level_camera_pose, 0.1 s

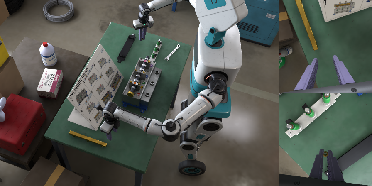R 86 1662 1576, -1 100 0, -92 -1 -38, 12. L -82 1596 802, 1 100 0, 50 -1 86, 45. Base. Camera 2517, 3 83 56, 100 -4 0
R521915644499600500408499462012 L480899451501600500550499586045 B500500500

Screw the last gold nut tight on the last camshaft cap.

R521910640500600500431500428000
